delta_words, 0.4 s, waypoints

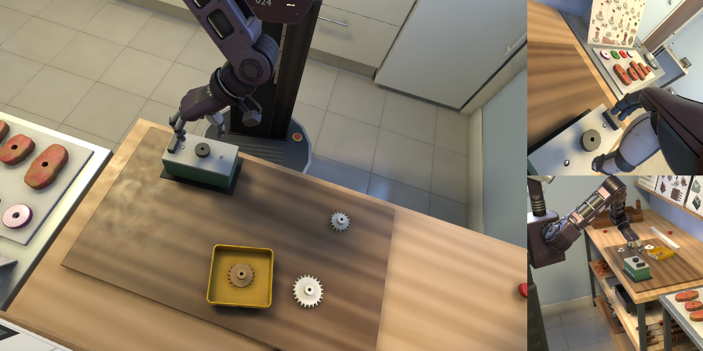R -75 520 368, 0 100 0, -100 0 -6, 59, tips 12 4 104, 20 75 105, 5 75 105, -9 34 53, -19 34 47. Base. Camera 665, 8 88 47, 100 -9 0

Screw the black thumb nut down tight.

R right 1 up 50 away 16 ccw 1 open 1t500499500i500500500m500500500r500500502l500500500 B500500500
